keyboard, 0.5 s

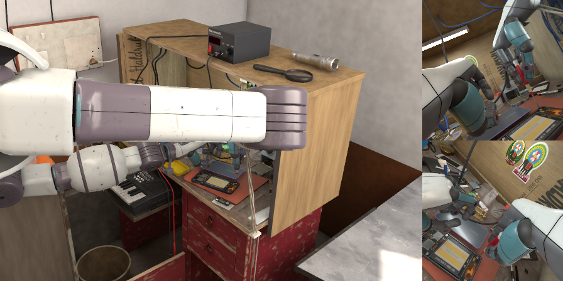R 112 735 1221, 0 100 7, 36 -6 93, 0, tips 22 44 153, 25 70 155, 9 56 79. L 42 761 1287, 71 65 27, -54 75 -39, 0, tips 24 -45 133, 27 -72 135, 9 -54 93. Base. Camera 1592, 1 47 88, 100 -3 0

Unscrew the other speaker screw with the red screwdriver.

R> d1 q7
